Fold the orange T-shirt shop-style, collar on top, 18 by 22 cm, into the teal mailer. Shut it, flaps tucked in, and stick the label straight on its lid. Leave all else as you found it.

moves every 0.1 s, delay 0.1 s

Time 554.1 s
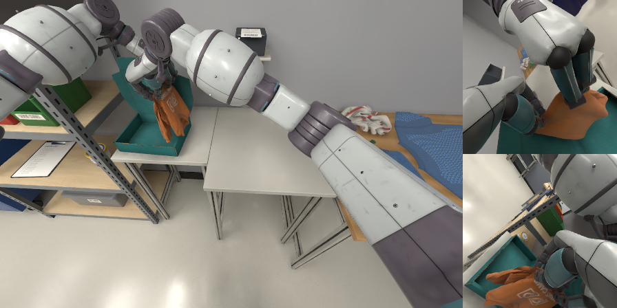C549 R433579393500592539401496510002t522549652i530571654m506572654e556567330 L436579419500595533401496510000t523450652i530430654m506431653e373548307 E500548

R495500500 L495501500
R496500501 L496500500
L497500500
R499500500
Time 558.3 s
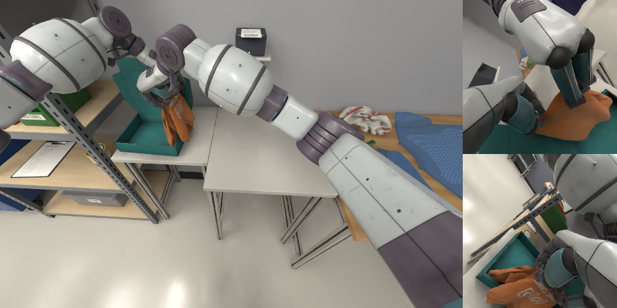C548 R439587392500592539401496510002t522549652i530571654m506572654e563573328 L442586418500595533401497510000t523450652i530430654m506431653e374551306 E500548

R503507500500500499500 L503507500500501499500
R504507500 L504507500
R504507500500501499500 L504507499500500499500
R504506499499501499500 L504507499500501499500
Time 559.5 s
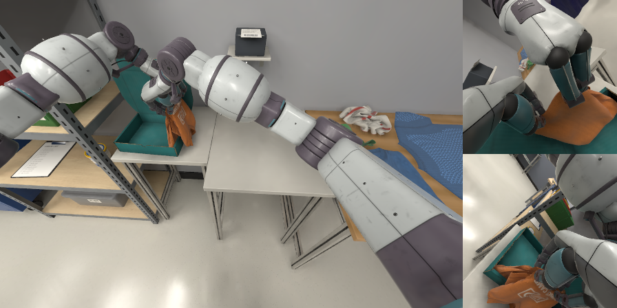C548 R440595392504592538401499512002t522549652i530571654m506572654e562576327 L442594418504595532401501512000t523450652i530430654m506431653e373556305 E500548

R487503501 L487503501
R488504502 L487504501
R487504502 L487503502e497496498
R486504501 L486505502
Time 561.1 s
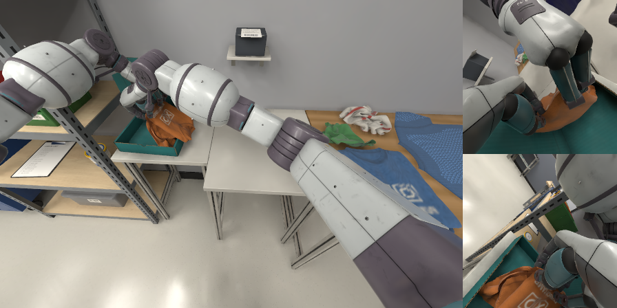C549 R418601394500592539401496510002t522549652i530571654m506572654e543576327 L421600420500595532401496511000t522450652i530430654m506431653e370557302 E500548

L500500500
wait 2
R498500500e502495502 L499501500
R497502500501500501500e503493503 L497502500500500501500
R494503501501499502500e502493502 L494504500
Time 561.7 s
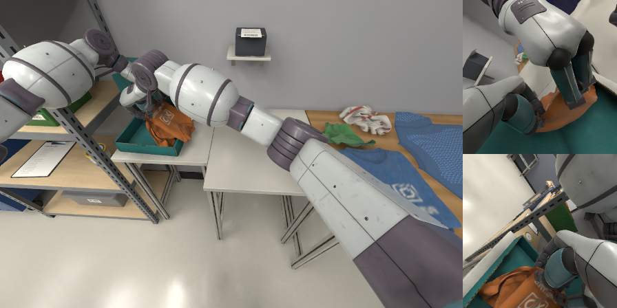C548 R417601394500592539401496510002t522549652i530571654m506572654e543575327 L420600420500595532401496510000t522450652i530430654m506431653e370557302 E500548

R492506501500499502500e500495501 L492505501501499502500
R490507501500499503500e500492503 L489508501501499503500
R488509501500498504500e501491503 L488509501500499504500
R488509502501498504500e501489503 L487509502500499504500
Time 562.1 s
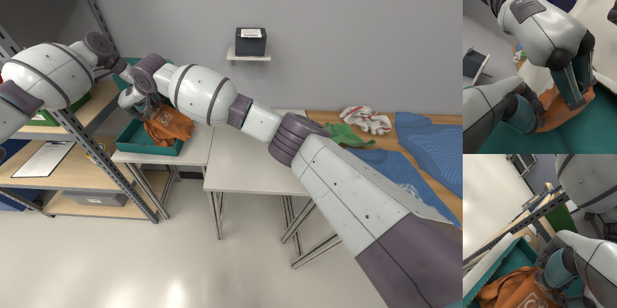C548 R414603394497592539401493509002t522550652i530572654m506572654e543572328 L417603420497594533401493509000t522450652i530430654m506431653e369557302 E500548

R487510502500498504500e498489503 L487509502501499504500
R487510501500498504500e497489503 L486510501501499504500
R487510501500498504500e497490502 L486510501500498504500
R488509501501498504500e496493501 L488510501500498504500
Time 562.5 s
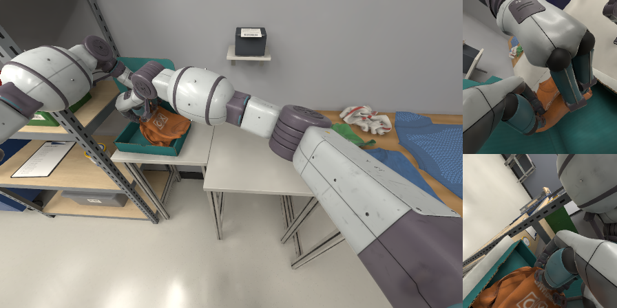C549 R409607395491591540401487507002t522550652i530572654m506572654e543567330 L411606421491594534401488508000t522450652i530430654m506431653e369557301 E500548

R489509502501499504500e496497500 L489510501500499504500
R490509501500499504500e496499500 L490509501501499504500
R491510501500499504500e496500500 L491509501501499503500
R491510501501498503500e496500499 L490509501501499503500
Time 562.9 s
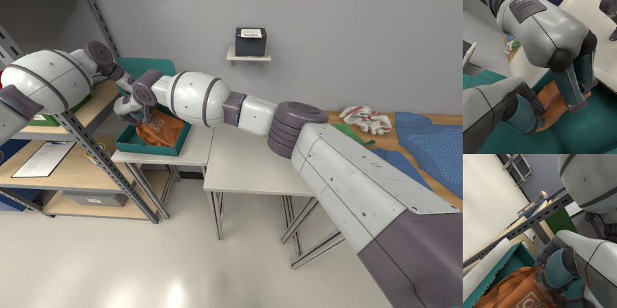C548 R403611396485590540402482505002t522550652i530572654m506572654e540565330 L407611422485593534402482506000t522450652i530430654m506431653e368557301 E500548

R491510501501498503500e495500499 L490510501500499504500
R490511501500498504500e494501499 L490511501500499504500
R491510502500499504500e494502499 L491510501500499503500
R491510501501499504500e494505498 L491510501501498503500
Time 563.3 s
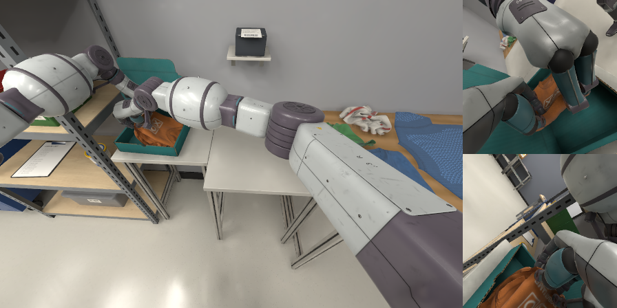C548 R399616396480589540403478502002t522550652i530572654m506572654e538565330 L402615422480592534403478504000t522450652i530430654m506431653e368558300 E500548

R492509501501499503500 L492509501501499503500
R493509501500499503500 L493508500500499503500
R494507500500499502500 L495507500500499503500
R496505501501499502500 L496505501
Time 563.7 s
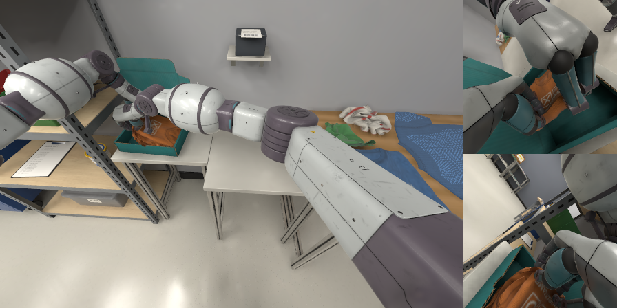C548 R396620397476588540404473501002t522550652i530572654m506572654e536568329 L399619423476591534404474503000t522450652i530430654m506431653e368559300 E500548

R497502500 L497503500
hold
hold
hold
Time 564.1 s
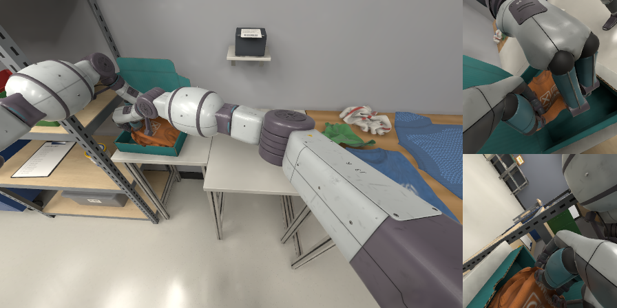C549 R394621397474588541404472500002t522550652i530572654m506572654e535569328 L397620423474591534404472502000t522450652i530430654m506431653e368559300 E500548

hold
R499501500 L500501501
R499503500 L499502501500500501500
R499505500 L499505501
R499506501500500501500 L499506500
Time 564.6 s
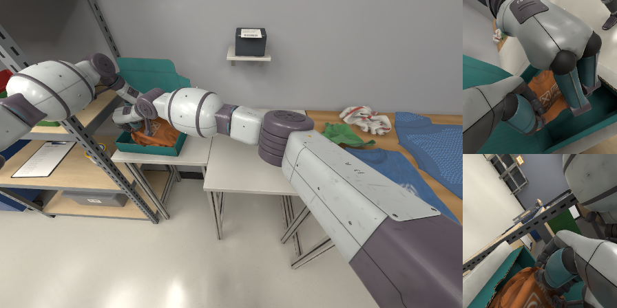C548 R394622397474588541404472500002t522550652i530572654m506572654e534570328 L397621423474590534404471502000t522450652i530430654m506431653e368559300 E500548

R498507501500499502500 L498508500500499501500
R498509501 L497508501501499502500
R498510501500499501500 L497510501
R498510501500500502500 L498510501500500502500e501500501
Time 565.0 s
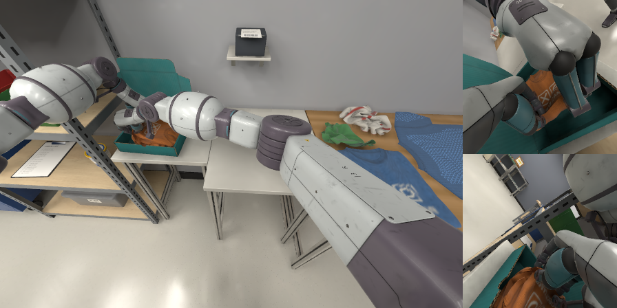C548 R393625397472587540405470499001t522550652i530572654m506572654e533572327 L396624423472590534405470501000t522450652i530430654m506431653e368560300 E500548

R498510501500500502500 L497510500e501499501
R498509501501499502500 L498509501500499502500
R497507501 L498508501
R497508501500499501500 L498507500500499502500
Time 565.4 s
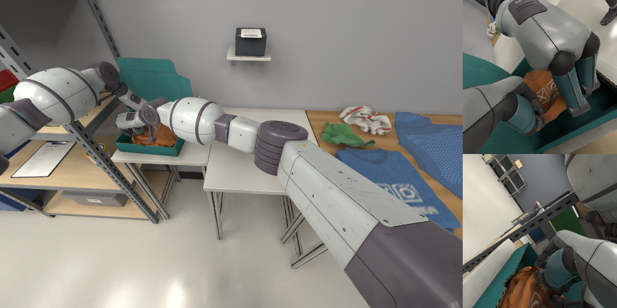C548 R392629398469586541405468498001t522550652i530572654m506572654e532576325 L395628424470589534405468500000t522450652i530430654m506431653e369561300 E500548

R498505501500500502500 L497505500
R498503500t503521492i499483494m500492497 L498503500501500501500
R499501500500499501500t502514495i499487496m500494498 L499502500501500501500t500494498i500505498m500501500
R499501500500499501500t501512496i499489496 Lt500501500i500501500m500498501
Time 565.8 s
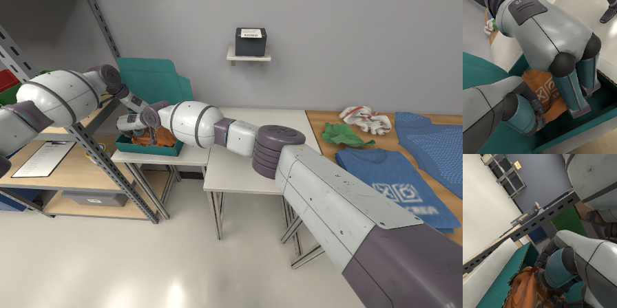C549 R391631398468586540406466497002t522550652i530572655m506572654e531578324 L394630424468588534406466499000t522450652i530430654m506431653e369562300 E500548

R499501500t501508497i499492497m501496498 L499500500500500501500t499506501i500498500m500496501
R499501500500500501500t500501499i500497498m500499499 Lt499506501
Rt500492501i500504500m500503500e501498502 L500500501500499501500t499508501i500494500m500495500
R500500500500499501500t500495501i500502500m500501500 L499500500500499501500t500503500i500498500m500499500
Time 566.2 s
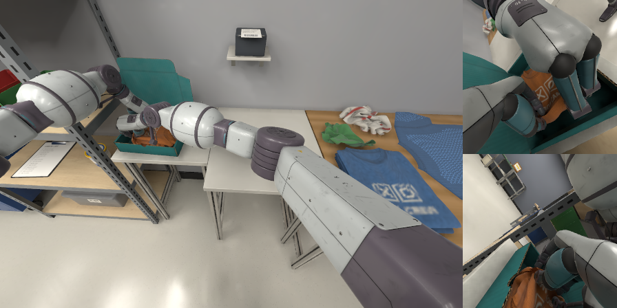C548 R391631398466585540407465497004t521547652i530571654m506572654e531579324 L394630424467588534406465499007t521456653i530428654m506427654e369561300 E500548

Rt500492501i500505501m500504501e501497502 L499500500500500501500t500504500i500496500m500496500
R499499501501500501500t500497500i500502500m500502500 L499499500500500501500t500502500i500499500m500498500
R499500500501500501500t500495500i500504500m500505500 L500500500500500501500t500505500i500495500m500495500
R499501500t500495500i500505500m500505500 L499500500m500496500
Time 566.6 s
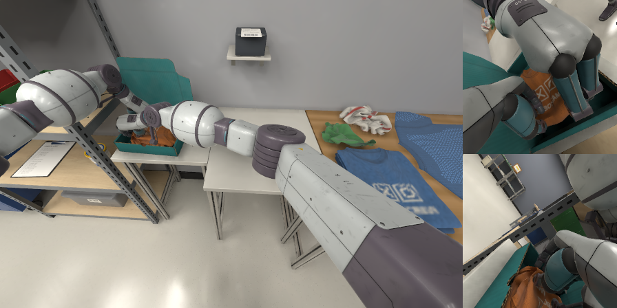C548 R390630398465584541407463496015t521540653i530576655m506575654e531578324 L394630424465587534407463499016t521460653i530424654m506423654e369561300 E500548

L499500500500500501500
Lt500502500
hold
hold
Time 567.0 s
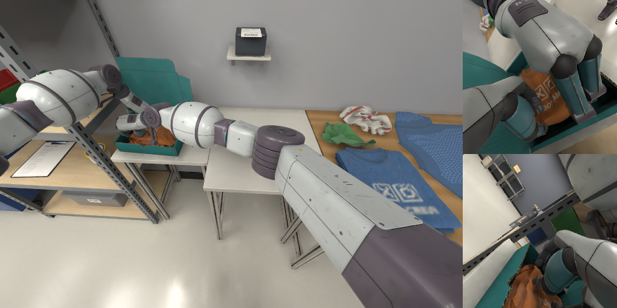C548 R390630398465584540407463496024t521536653i530580655m506580655e531578324 L393630423464587534407462499023t521464653i530420654m506420654e369561300 E500548

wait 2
R499499500500500501500m500501500 L499499501i500499500m500499500
R498497500t500499500i500501500 L498497501500499501500t501501500
R497494500500499502500e498497500 L497494500i500499500
R496492500m500501500e498493501 L496492499500499502500t500501500i500499500m500499500
R496490500500499501500e498494502 L495490500t500501500
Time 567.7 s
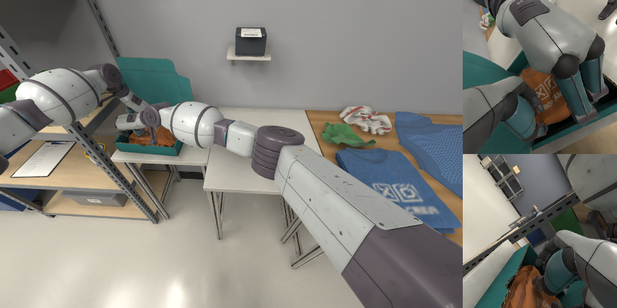C549 R389629398463584540408462495025t521535653i530581655m506581655e531578324 L393629424463587534408462498025t521465653i530419654m506419654e369560300 E500548

R496490499500499501500t501499500i500501500m500501500e499496502 L496490500500500501500t500501500i500499500m500499500
R497489500 L497489500
R498488500 L499488500500500501500
R500488499 L501488500
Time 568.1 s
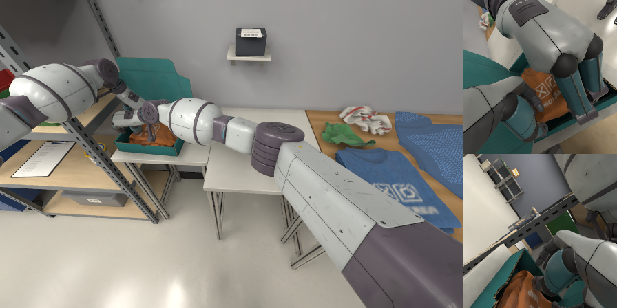C549 R388625398461583540408460494027t521534653i530582655m506582655e530576325 L391624424462586534408460497027t521466653i530418654m506418654e368558300 E500548

R502486499 L502486499500500499500
R504484498500501499500 L504484498
R505482497500501498500 L505483497500501498500
R507482496500501498500 L507482497500501498500
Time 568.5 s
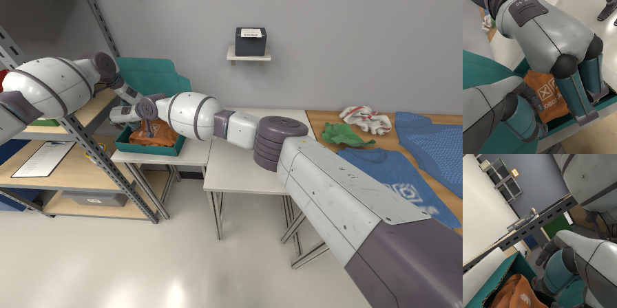C549 R388619397462583540408461495028t522534653i530582655m506582655e532572327 L391619423462586534408461497027t521466653i530418654m506418654e367556299 E500548

R508482496499501497500 L507482496500501497500e496491498
R507484496 L507483497499501497500
R505484497500501498500e507483505 L505485497
R505491497500501498500e506487505 L505491498499500498500
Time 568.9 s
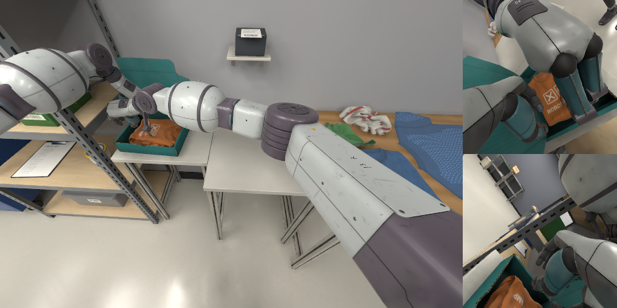C548 R391612396465585540407464496028t522534653i530582655m506582655e536565329 L394611422466587534407464499027t521466653i530418654m506418654e365553299 E500548

R503492499 L503493499500500498500
R503498499499500499500 L502496499
R503498500499500499500t500499500m500501500 L501496500
R506498500499500499500 L501495499500500499500
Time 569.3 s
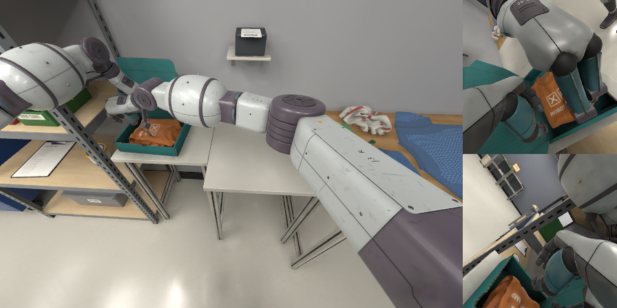C548 R393609395467585541406466497028t522534653i530582655m506582655e538561331 L396608421468588534406466499027t521466653i530418654m506418654e365552298 E500548

R509498500499500498500 L502493499t500501500i500499500m500499500
R512498500498501498500 L502492499501499499500
R514499501498501497500i500501500 L502491499501499498500
R516499501498501497500 L501490498501499498500
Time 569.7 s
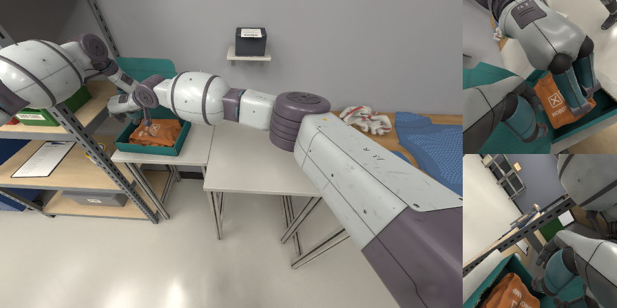C548 R397608395470587539405468498029t522533653i530582655m506583655e541560331 L397605421469588534406467499028t521467653i530418654m506417654e365552298 E500548

R517498500498501497500 L502489499501499498500
R520498500497501496500e514490503 L502489499501499498500
R522498502497501496500t500499500m500501500e514488503 L502489499
R522497501497501496500 L502490499501500498500
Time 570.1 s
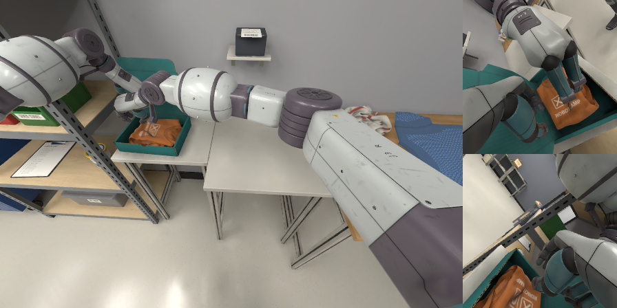C548 R404608395474589537404472501029t522533653i530583655m506583655e547557332 L398601420471589535405470497029t521467653i530417654m506417654e363551297 E500548

R522498501496502495500 L502492499
R523498501496502495500 L501496499
R523497501497501495500t500499500i500501500 L501497500
R524497502497501495500 L500498500500499499500
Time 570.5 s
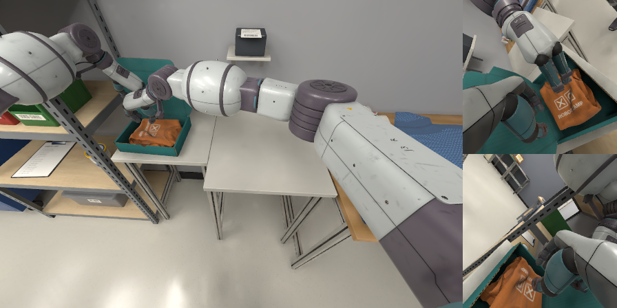C548 R414607396481592534402478504031t521533653i530583655m506584655e553554333 L398598420472589536404472497029t521467653i530417654m506417654e363550296 E500548

R522497501497501496500
R522497501497502496500e512490502 L500500500500500500500
R521498500497502496500m500501500e512488502
R520497501497501496500 L500500500
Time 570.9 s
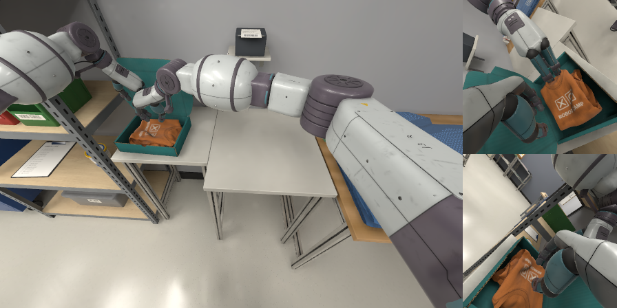C548 R423606396487594530401484506032t521532653i530584655m506584655e559551333 L398597420473589536404472496029t521467653i530417654m506417654e362550296 E500548

R520499502497501496500
R517499501497501496500
R515499500497501496500t500499500i500501500
R512498500498501497500
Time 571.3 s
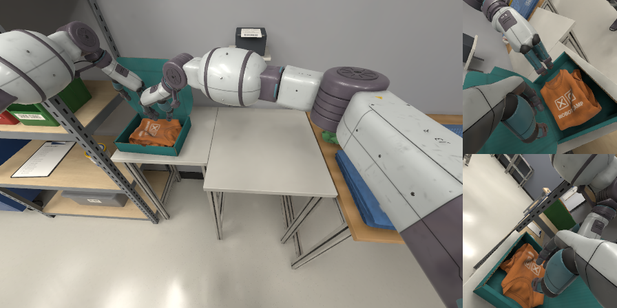C548 R432605396493596527401490509032t521532653i530584655m505585655e563547334 L398597420472589536404472496029t521467653i530417654m506417654e362550296 E500548

R510498500499501498500
R507499500
R505500501499500499500
hold
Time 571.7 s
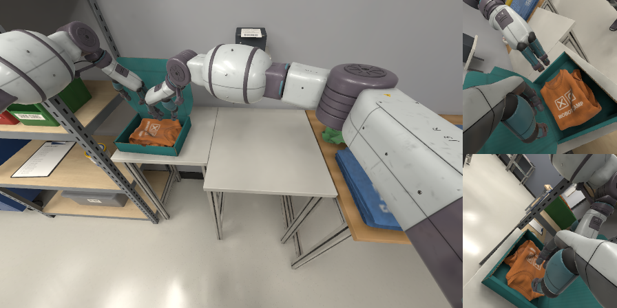C548 R436605396496597525401493510033t521531653i530585655m505585655e566546333 L398597420473589536404472496029t521467653i530417654m506417654e362550296 E500548

hold
hold
Rt500501500i500499500m500499500 L500498500500499500500
Rt500502500i500498500m500498500 L500495499
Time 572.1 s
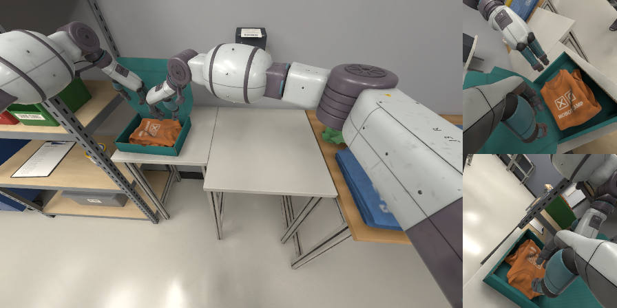C548 R437605396496597525401494510033t521531653i530585655m505585655e566546333 L398597420472589536404472496029t521467653i530417654m506417654e362550296 E500548

Rt500503499i500497499m500498499 L500492499501498500500
Rt500501500i500498500m500498500 L500489499501496499500
R498501500t500501500i500498500 L500486499502495499500e495492496
R495502501t500504499i500496499m500498499 L499485498502494499500
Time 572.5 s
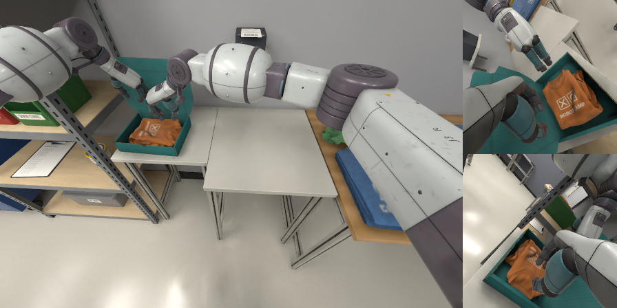C548 R437605396496597525401494510029t521533653i530582655m506583654e566546333 L398593419472589536404473492029t521467653i530417654m506417654e362549295 E500548

R491503501t500501500i500499500m500498500 L499485498502494499500
R487504501499500499500t500502500i500498500m500499500 L499485498501494499500
R483506503t501507499i500495499m500497500 L500486499502494499500
R480508504499500499500t500500501i500498500m500498500e476502501 L500488499502493499500t500501500i500499500m500499500
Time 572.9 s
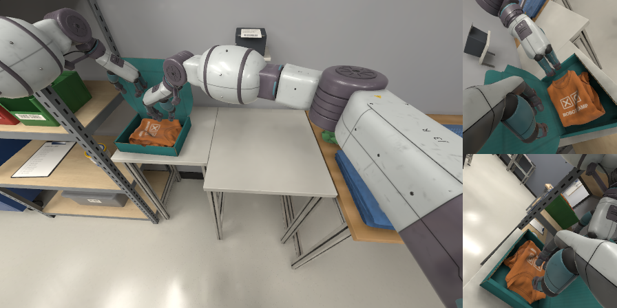C548 R433606397497597524401495510024t521535653i530580654m506581654e562547334 L398587419469588535405474483029t521467653i530417654m506417654e359547293 E500548

R477509503499500499500t500499500m500499500e473502500 L499491498502492499500
R475509503499501500500t500503500i500498500m500498500e471502500 L499491498502492498500i500499500
R474510504498501500500t500500501i500500501m500499500 L498492499503491496500t500501500
R474512504t500503500i500498500m500497500 L499493499504490495500t500501500i500499500m500499500
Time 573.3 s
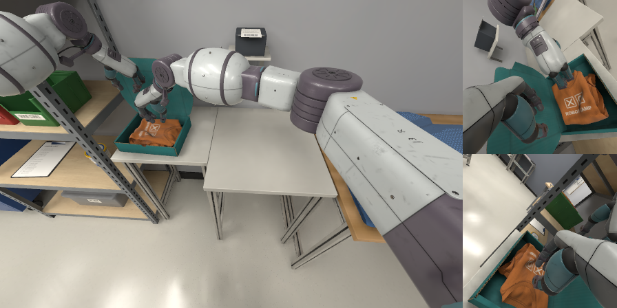C548 R423610398498598521401495511018t522538653i530577654m506578654e551548334 L398583418467588534407477471031t521467653i530416654m505416654e357545291 E500548

R474512504499500499500t500503499i500497499 L498492499505488495500
R475512504499500499500t500501500i500498500m500499500 L498492498505488494500t500501500i500499500
R476512503499500499500i500501500 L498492498505487493500
R478512503t500504499i500498499m500499499 L498493498505487493500t500502500i500499500m500499500
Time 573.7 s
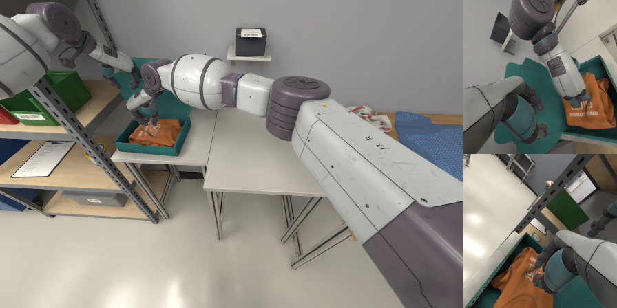C549 R413615400499598518401497511015t522540653i530575654m506576654e537552332 L397580418469589534412487455032t521468653i530415654m505415654e354546287 E500548

R480512503500500500500t499500500i500499500m500499500 L498493498505486492500e490498486
R484511503500500500500t500503501i500497501m500496501 L498494498506486492500i500499500m500499500
R488511502t500503500i500499500m500499500 L498493498506486492500
R491512501t501513496i500493497m500496498 L499494498505487492500i500499500m500499500
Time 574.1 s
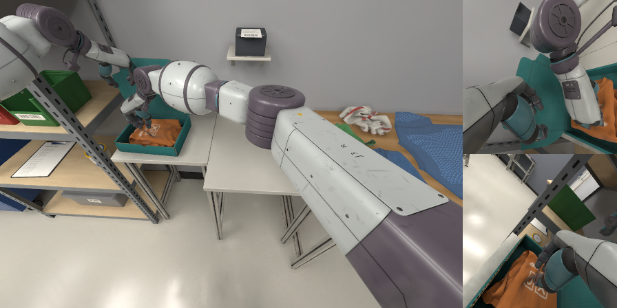C549 R405620401499598517401498510011t521542653i530573655m506574655e525555329 L396577417471589535423500437035t521470653i530414654m505414654e350546281 E500548

R495512501t500501500i500499500m500499500 L498495499505487493500
R498512501500501500500t500504499i500497500m500498500 L498496499505488493500t501501500i500499500m500499500
R499512501t501507498i500495499m500497499 L499496499505489494500
R498513500t500497501i500502500m500500501e494503498 L498496498504490495500t500502500i500499500m500499500
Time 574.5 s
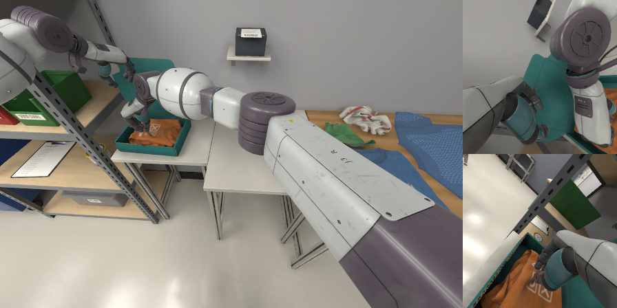C549 R403625401500599517401498511002t522548652i530569654m506572654e521558327 L396575416474590535436512424036t521470653i530413654m505413654e347546277 E500548

R498514500i500504501m500501501e494504498 L499497498504492495500
R499514500 L499497499503494496500i500499500m500499500
R499513500 L499499500502496497500
R500510501 L500498500501497498500
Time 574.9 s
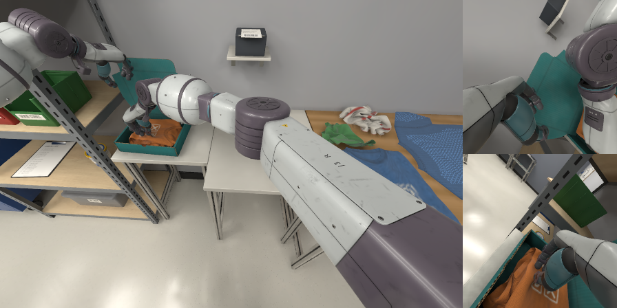C548 R403631401500599517401498511007t522545653i530572654m506572654e519560326 L395574416476590537446519418039t521472653i530412654m505412654e346547274 E500548

R499508501 L500500500
R499506500 L500500500
R498503499
R499501499
